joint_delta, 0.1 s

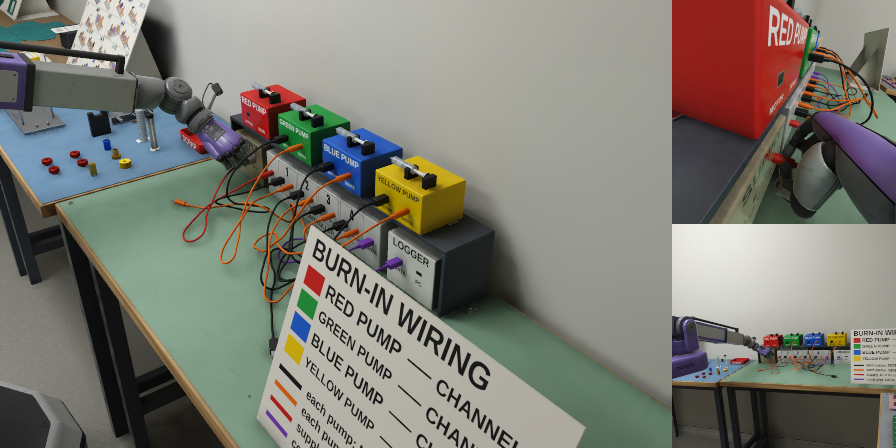R joints -23 73 187 -52 -54 123, 788 192 852, 48 16 -86, 42 -90 7, 0, tips 14 38 104, 19 57 103, 7 32 70, -8 29 64, -17 30 56. Torso joints 704. Base. Camera 730 -1240 1530, 15 85 -51, 98 -18 -1

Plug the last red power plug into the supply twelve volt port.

R495497498477492508501t505518487i504483487m500500500r500500499l500500500 B500500500
